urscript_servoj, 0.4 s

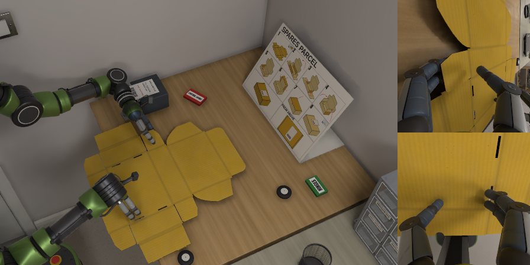R joints -17 -5 105 36 -80 93, 470 -49 784, 27 0 -96, 13 -99 4, 77, tips 0 -48 146, 12 46 147, -12 46 147. L joints 15 24 55 77 -97 55, 632 158 804, 30 -61 -73, -22 -79 57, 47, tips 0 33 146, 12 -32 146, -12 -31 146. Torso joints 615. Base. Camera 356 -854 2121, 26 57 -78, 91 -41 0
servoj([-0.2938, -0.0812, 1.8253, 0.6199, -1.4006, 1.6256]) # right
rq_move(100) # right
set_thumb([0.000, -0.048, 0.146]) # right
set_index([0.012, 0.046, 0.147]) # right
set_middle([-0.012, 0.046, 0.147]) # right
servoj([0.2549, 0.4152, 0.9662, 1.3463, -1.6904, 0.9602]) # left
rq_move(160) # left
set_thumb([0.000, 0.033, 0.146]) # left
set_index([0.012, -0.032, 0.146]) # left
set_middle([-0.012, -0.031, 0.146]) # left
set_torso([0.615])
set_base([0.000, 0.000, 0.0000])

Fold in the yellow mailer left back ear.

servoj([-0.2524, 0.0671, 1.6913, 0.6320, -1.4351, 1.6008]) # right
rq_move(99) # right
set_thumb([0.000, -0.047, 0.146]) # right
set_middle([-0.012, 0.047, 0.147]) # right
servoj([0.2537, 0.4270, 0.9279, 1.3444, -1.6830, 0.9337]) # left
rq_move(159) # left
set_thumb([0.000, 0.033, 0.145]) # left
set_index([0.012, -0.031, 0.146]) # left
set_base([0.000, 0.000, -0.0003])
